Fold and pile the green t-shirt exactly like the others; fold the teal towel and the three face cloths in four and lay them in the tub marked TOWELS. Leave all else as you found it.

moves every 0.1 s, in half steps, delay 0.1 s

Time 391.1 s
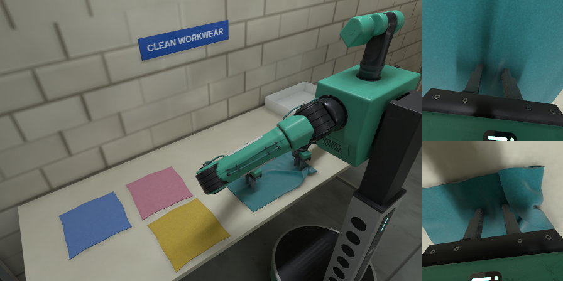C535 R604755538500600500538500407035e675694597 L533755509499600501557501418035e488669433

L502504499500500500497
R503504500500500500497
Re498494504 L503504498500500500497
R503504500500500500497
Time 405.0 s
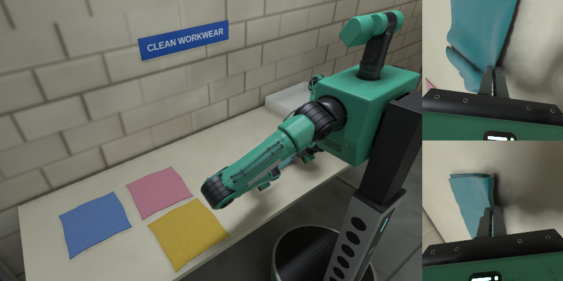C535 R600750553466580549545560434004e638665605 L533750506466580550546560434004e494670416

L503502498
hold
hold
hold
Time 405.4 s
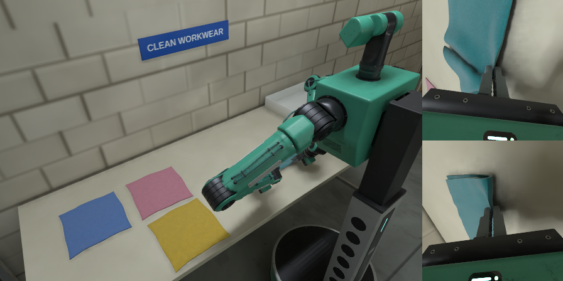C535 R601752552466579551544561434004e634664603 L533752506465579551545562435004e495671416

L502496499500500500518
hold
L503494500
L503492500
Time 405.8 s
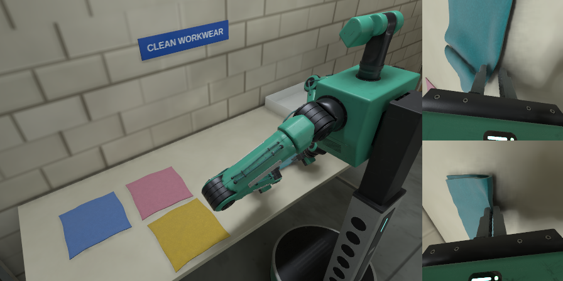C535 R601752552466579550545561434004e634664603 L533752505465579551545561435022e495670416

L503490498
L505488496
L508482491
L510476487
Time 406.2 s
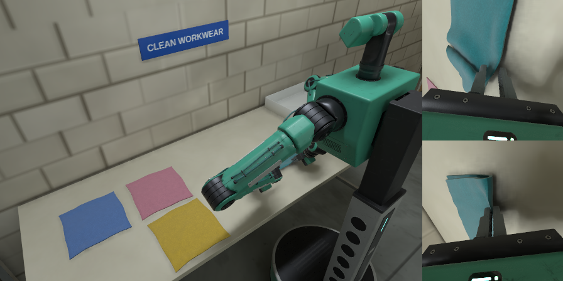C535 R601752552466579550545561434004e634665603 L534750505465579551545562435022e494670415

L508482491
hold
L503498500
hold
L503494498
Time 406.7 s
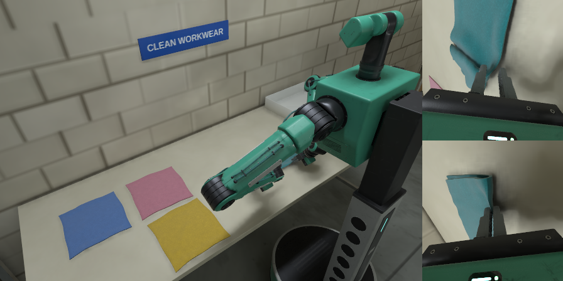C535 R601752552466579550545561434004e634665603 L535747504465579551545562435022e494668414

R503498500501500502500 L507476492
L511456489497500500500
L513450497492500496500
L512454509487500493500e485484519
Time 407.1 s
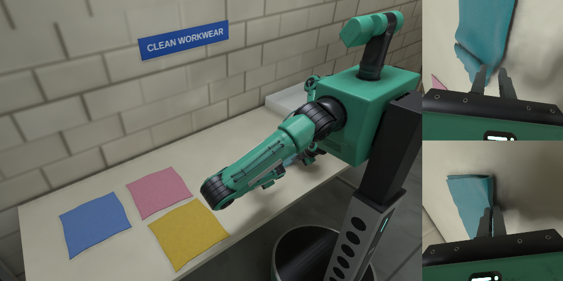C535 R601752552465579551544561435004e634665603 L536741502466580549545560434022e494666413

L510466523480500488500
L506478534477500483500
L505486539474500482500
R502498499 L506488544472500481500
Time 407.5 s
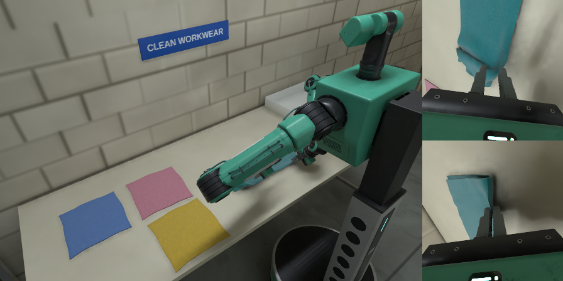C535 R601752552465579551544561435004e634664603 L537735508474589537551545426022e491665419

L507490548472500481500
L506492551472500481500
L510498553474500482500
L512502554478500484500
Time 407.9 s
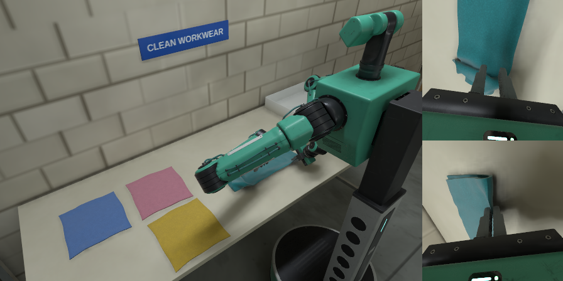C535 R601752552465579551544561435004e634664603 L538733518488598517555521419022e488668434

L514504555482500486500
L516506553484498489500
L515508549485500491500
L512508541489500493500
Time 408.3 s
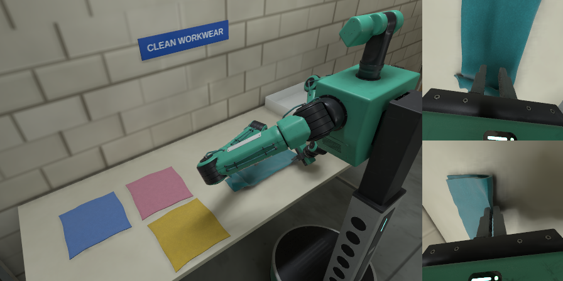C535 R601752552465579551544561435004e634665603 L541735530497600504557505418022e489674450

L508504524
L503500508
L502498499500500500500
hold
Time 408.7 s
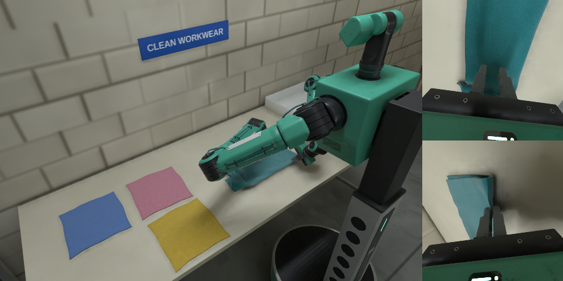C535 R601752552465579551544561435004e634665603 L542736534500600500557500418022e490676457

hold
L504512502500500500540
L508528501500500500540
L510540500500500500540
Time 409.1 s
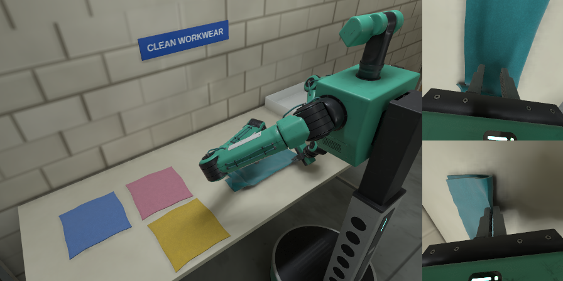C535 R601752552465579551544561435004e634665603 L542738535500600500557500418040e491676457

L510544500501500502538
L506548498
L501548492500500500500
L487538483
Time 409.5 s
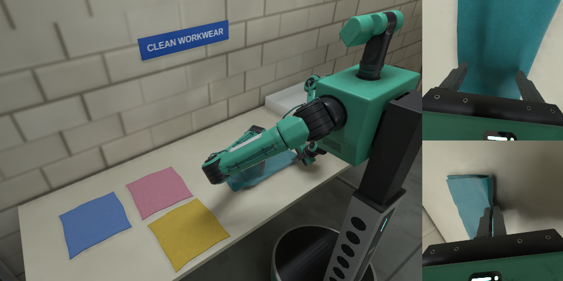C535 R601752552465579551544561435004e634665603 L543748534500600500557500418088e493680457

L474522477
L470510475
L474502480e487480477
L486498488
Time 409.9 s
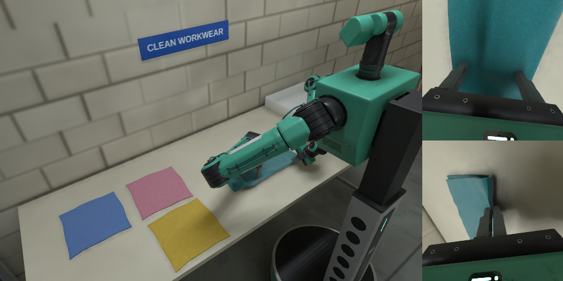C535 R601752552465579551544561435004e634665603 L538753530500600500557500418088e492680452

L495498496
hold
hold
hold
L494498492
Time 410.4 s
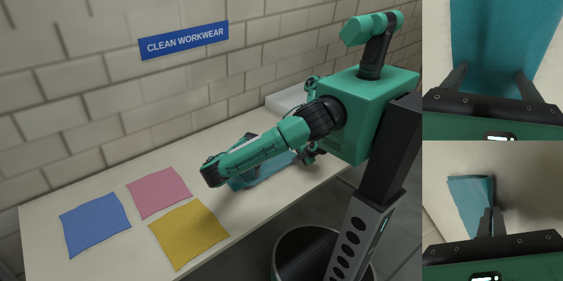C535 R601752552465579551544561435004e634665603 L536753529500600500557500418088e491678450

L486498485
L480498480
L476498478
L473498478
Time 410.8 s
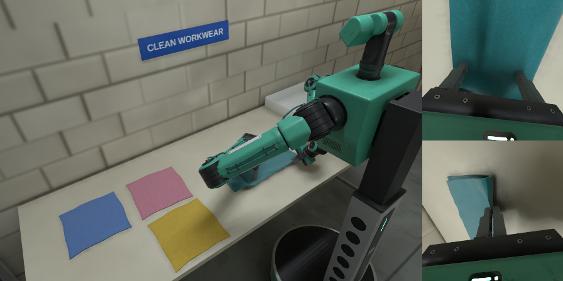C535 R601752552465579551544561435004e634665603 L533753527500600500557500418088e490676447

L469498476
L468498475
L466498473
L464498470
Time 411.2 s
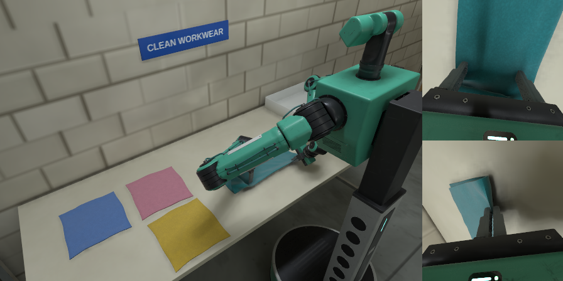C535 R601752552465579551544561435004e634665603 L526753522500600500556500417088e489672440

L462498471
L463500468
L464500467
L465498464
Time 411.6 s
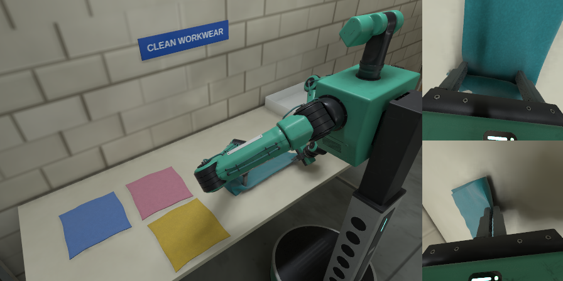C535 R601752552465579551544561435004e634664603 L518753516500600500557500418088e487667433

L466498466
L464498467
L465498469
L470498470
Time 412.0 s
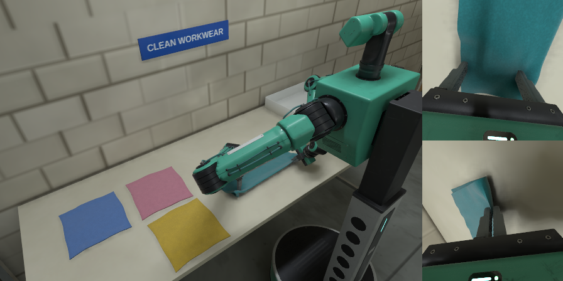C535 R601752552465579551544561435004e634664603 L510753508500600500557500418088e487661426

L472498474
L473498475
L477498477
L481498479
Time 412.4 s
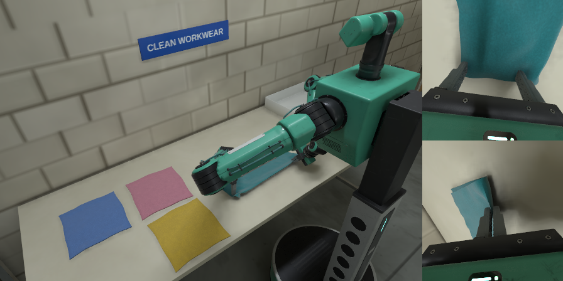C535 R601752552465579551544561435004e634664603 L503753503500600500557500418088e487656420

L482496481
L482486483
L485472487
L489456489
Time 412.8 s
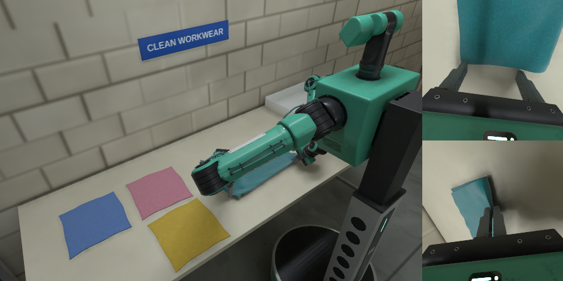C535 R601752552465579551544561435004e634664603 L499752498500600500557500418088e487653417

L493446491
L496448495
L500456500
L503474500
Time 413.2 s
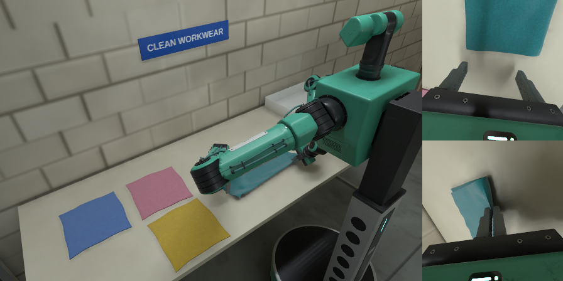C535 R601752552465579551544561435004e634664603 L496742497500600500556500417088e487647413

L504490499
hold
hold
R503496500500500500518 L503498500
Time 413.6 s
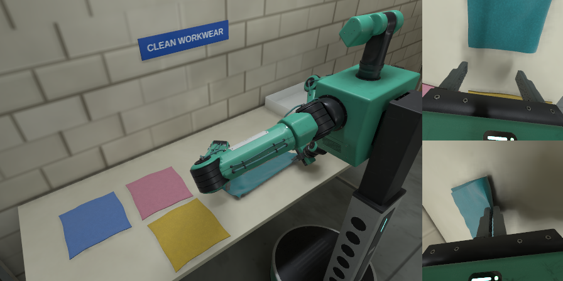C535 R601752552465579551544561435004e634664603 L496739497500600500557500418088e487645412

R503494500
hold
R503494498
R503492498
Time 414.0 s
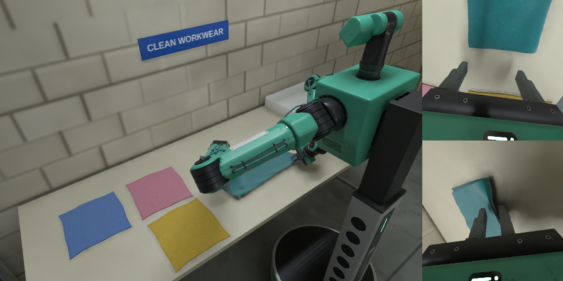C535 R601751552466579551544561435022e634664603 L496739497500600500557500418088e487645412

R505488496
R508482491
R510476487
R508482491
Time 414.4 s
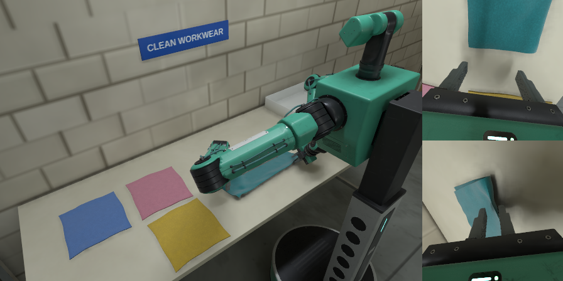C535 R602748551466579551544561435022e634663603 L496739497500600500557500418088e487645412

hold
hold
hold
hold
R507480492500498500540 L501492492500496500494
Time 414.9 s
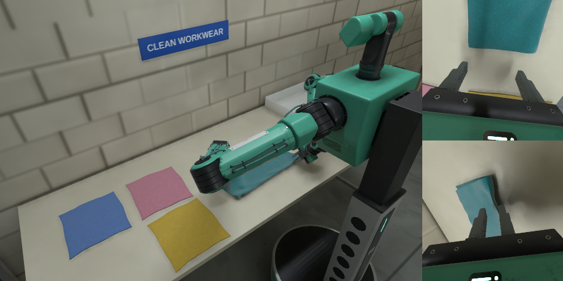C535 R602747550466579551544561435022e633663603 L496739497500600500557500418088e487645412

R509460485500498500540 L501488484500492500500
R508452484498496497539 L500484480500492500494
R502458486497492492500 L500484480500492500500
R494466489494486489500 L500482480500490500494
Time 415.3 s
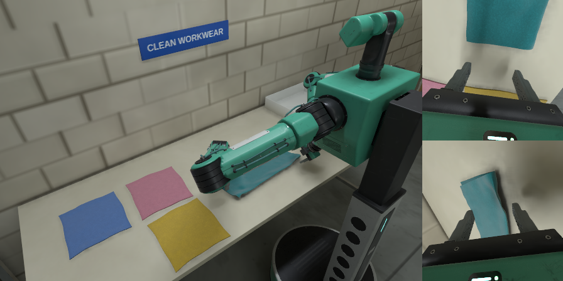C535 R603739547466580549547560435070e633660604 L496736493500600500561500420076e488643410

R488476491492482486500 L497482477500488500500
R484482495491482482500 L499480476500488500494
R482486496491480482500 L499478473500488500500
R479488496489478483500 L501478472500488500494
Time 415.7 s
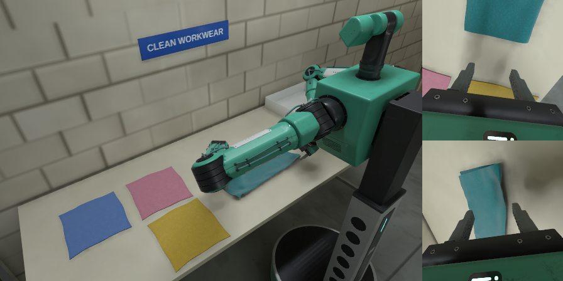C535 R600734546470587540562549439070e631652606 L495733489500600500567500426064e489638405

R479488496490476480500 L500478470501488502500
R478488497490476480500e491446505 L498478468501486502494
R474490495490474480500e488448501 L499478466500486500500
R471492495491470482500e486450498 L500480464499486498494
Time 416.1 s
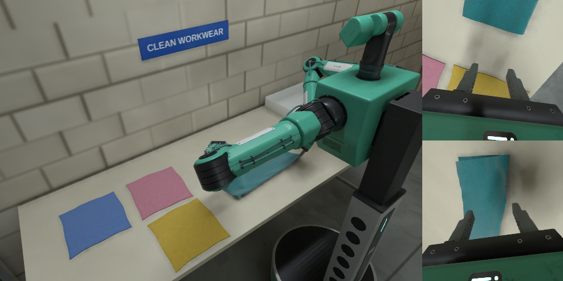C535 R595733545478593528578535448070e630641608 L494729482499600500574501433052e492631400

R469494493492468483500e485454497 L502480463500484500500
R468494492492468486500e483462491 L502480463500484500500
R465494491493468488500 L502482460500484500500
R465496491494466489500 L504486459500484500500
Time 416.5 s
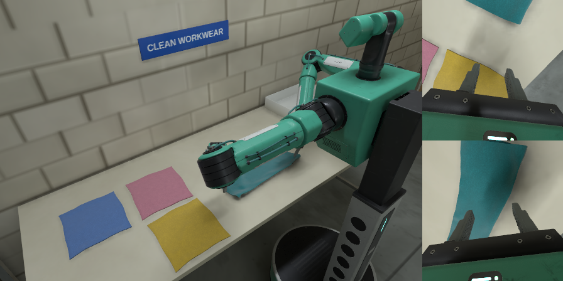C535 R588732544484597518592521466070e626631607 L494725474500600500581500442046e495623394

R465496491495466491500 L505486458500486500500
R465496491497464490500 L505486458500486500497e523470477
R464498490497464490500 L505488458500484500500
R464498490497466492500 L507488457500484500500
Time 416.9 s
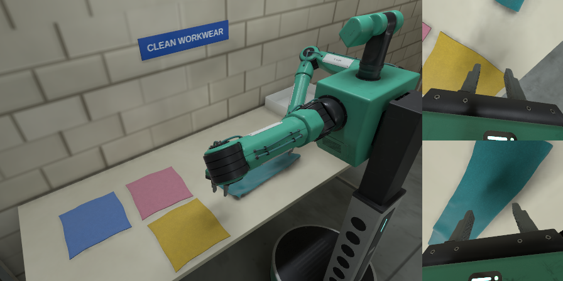C535 R579731542489599511599512491070e621625603 L494722465500600500587500452043e500615389

R465500491496466495500 L507490457498486501500
R465500491498466494500 L507490459498486501500
R465500491498466494500 L508492461500486500500
R468498492498468494500 L508492461500488500500
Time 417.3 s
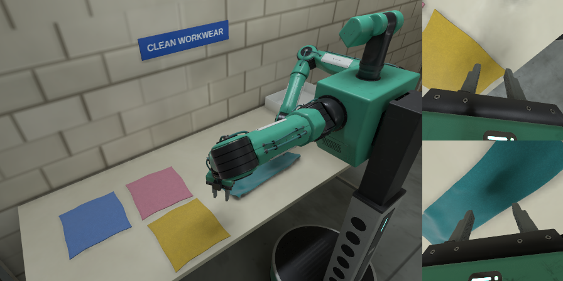C535 R570732540493600506598506518070e615623599 L495721455500600500593500463043e506606384

R468498492496468495500 L506492462500488500500
R470500490498470497500e481500482 L506492462500488500500
R473500491498472497500e482502483 L506492465500488500500
R474498492499474496500e482504483 L507494467500488500500
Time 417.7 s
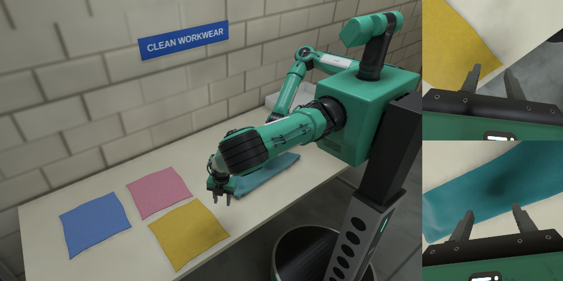C535 R564732539495600503593503538070e613622596 L496720448500600500595500470043e510601382

R475498494499476496500e483506485 L507494469500490500500
R478502494498476497500 L506494472500490500500e517488492
R479500496499478498500 L505494474500490500500
R482500496499480498500 L506494475500492500500
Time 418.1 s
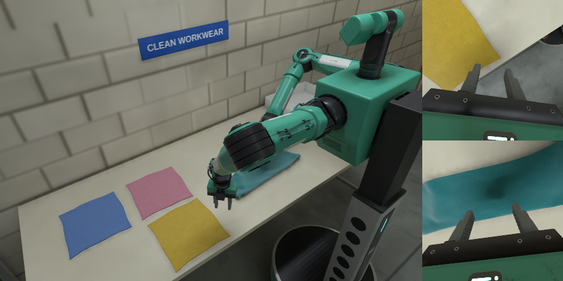C535 R558732538499600501584501554070e610624593 L497719442500600500598500478043e514596380

R484494495499484498500 L506492478498494501500
R492500496499490498500 L506498488500496500500
hold
L502498499
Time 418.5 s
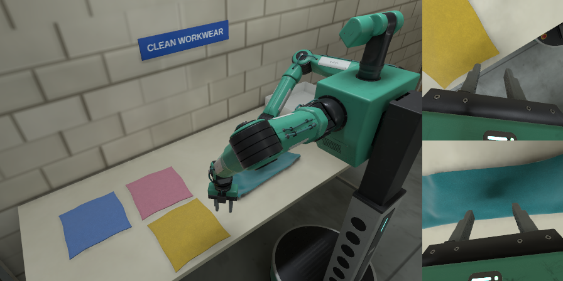C535 R555732537500600500578500562070e608625592 L497718438500600500598500482043e517594379

hold
R503500500
R503516500e500524500
R503534500500502500500e505550504
R503548500e500558497
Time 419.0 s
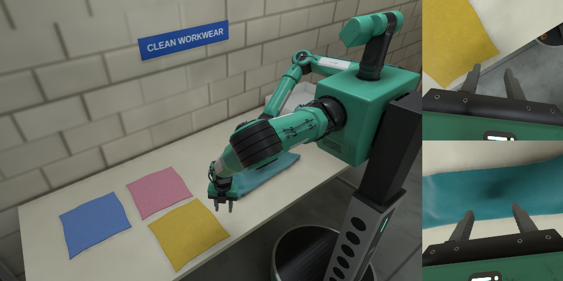C535 R555733537500600500578500562070e608627592 L497718438500600500598500482043e517594379

R501554502500504500500e495548491
R503556500e504562495
R502548499501502502500e512566499
R504542499501502502500e506550495
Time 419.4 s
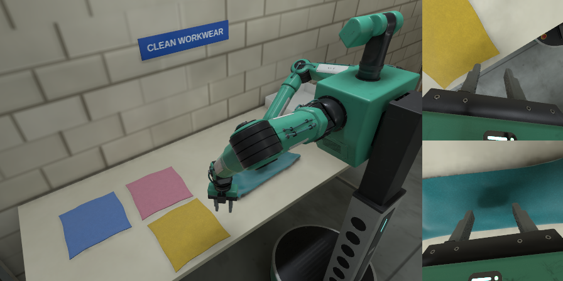C535 R555745537501600500580500561070e609639592 L497718438500600500598500482043e517594379

R503536500e502534493
R502526499500502500500e499522493
R502518499
R502512499
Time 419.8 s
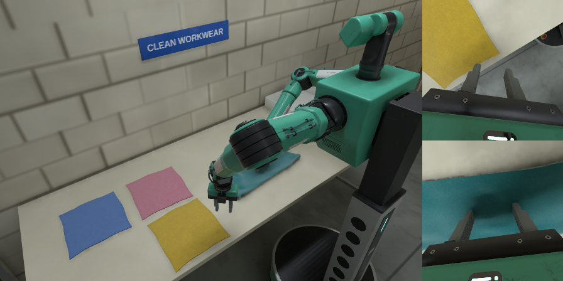C535 R555753537500600500580500560070e610648591 L497718438500600500598500482043e517594379

R503506500
R503504500
hold
hold
R503504500500500500497
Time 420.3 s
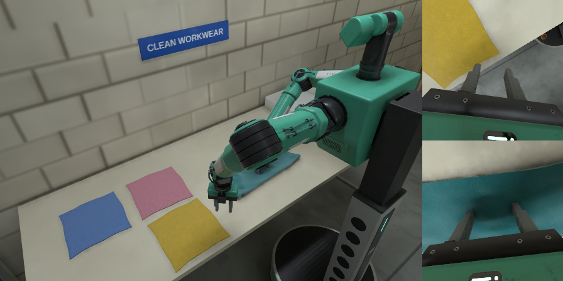C535 R555754537501600500580499559070e610649590 L497718438500600500598500482043e517594379

R503504500498500501508
R503502500500500503497
hold
R502504499500500500497
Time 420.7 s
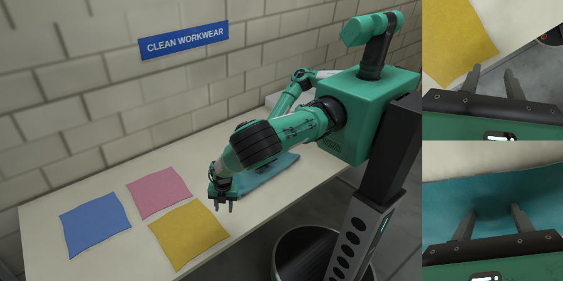C535 R555754537500600500580500559064e610649590 L497718438500600500598500482043e517594379

hold
R502502499500500500497
hold
R503504500498500501497
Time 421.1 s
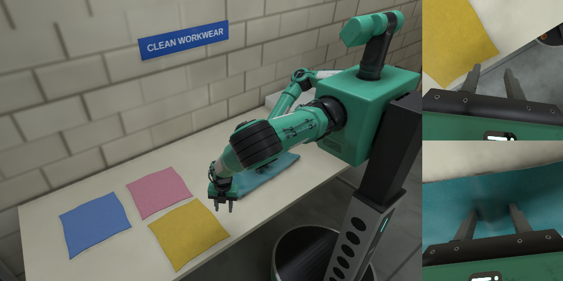C535 R555754537501600501580499559059e610649590 L497718438500600500598500482043e517594379

hold
R503502500500500500497
hold
R503504500500500503497
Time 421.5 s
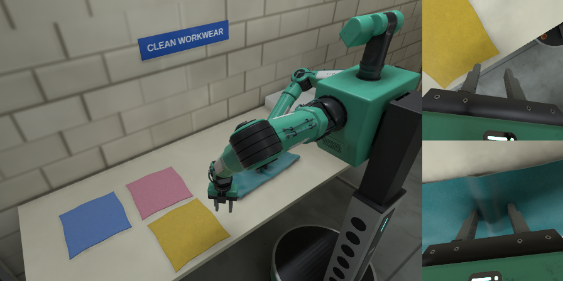C535 R555754537501600500580499559054e610649590 L497718438500600500598500482043e517594379

hold
R503502500500500500497
hold
R503504500500500500497
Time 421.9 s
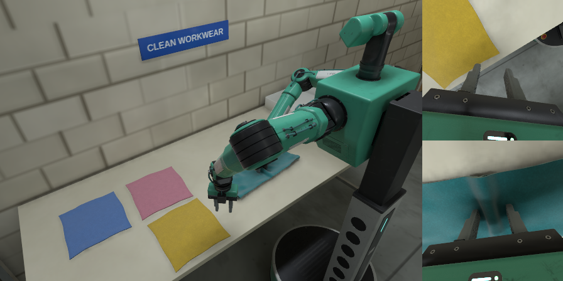C535 R555754537500600500580499559048e610649590 L497718438500600500598500482043e517594379

hold
R503502500498500501497
hold
R503504500500500500497
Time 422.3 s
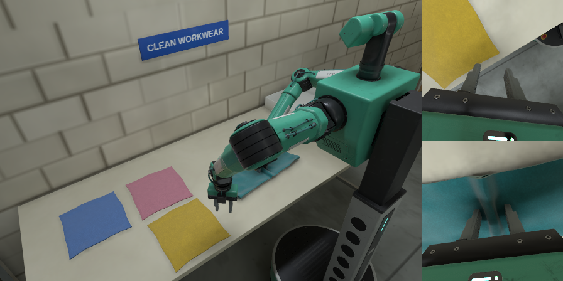C535 R555754537500600500580500559043e610649590 L497718438500600500598500482043e517594379

hold
R502502499500500500497
hold
R503504500501500502497
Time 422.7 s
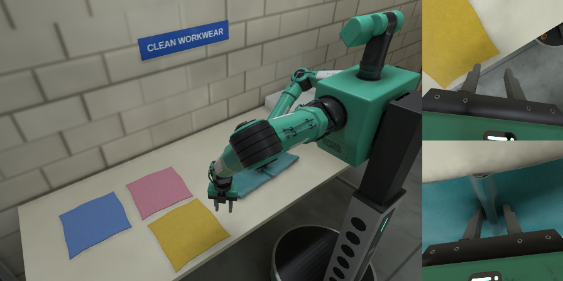C535 R555754537501600500580499559037e610649590 L497718438500600500598500482043e517594379

hold
R503502500500500500497
hold
R503504500498500501497
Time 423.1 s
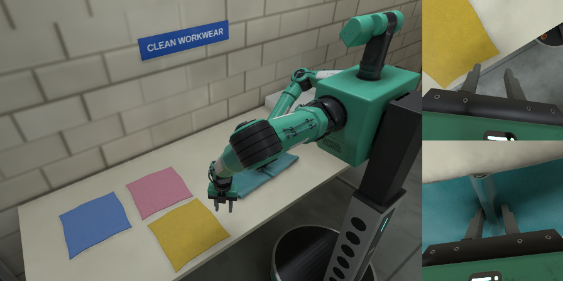C535 R555754537500600500580499559033e610649590 L497718438500600500598500482043e517594379

hold
R503502500500500500497
hold
R502504499500500500497
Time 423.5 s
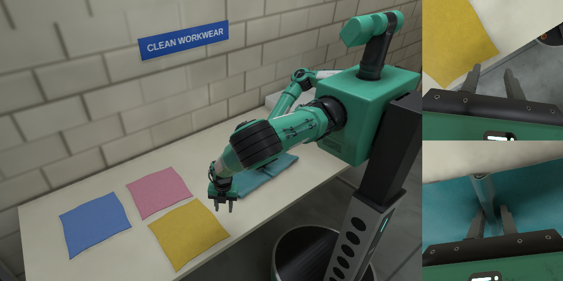C535 R555754537500600500580500559028e610649590 L497718438500600500598500482043e517594379

hold
R503502500500500500497
hold
R503504500500500500497
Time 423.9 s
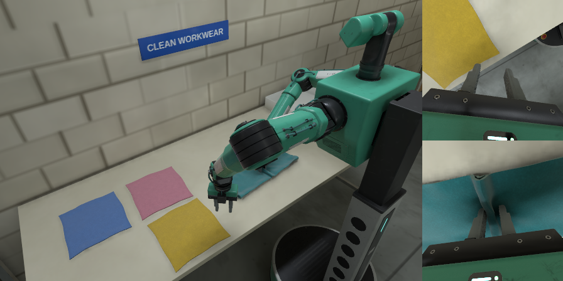C535 R555754537501600500580499559024e610649590 L497718438500600500598500482043e517594379

hold
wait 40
R503502500501500502495
hold
R503504500500500500495
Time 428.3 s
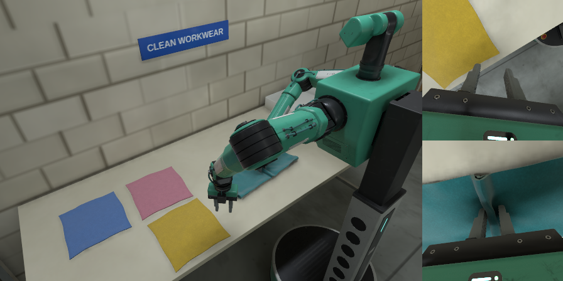C535 R555754537500600500580500559019e610649590 L497718438500600500598500482043e517594379

hold
R504504502500500500495
hold
hold
hold
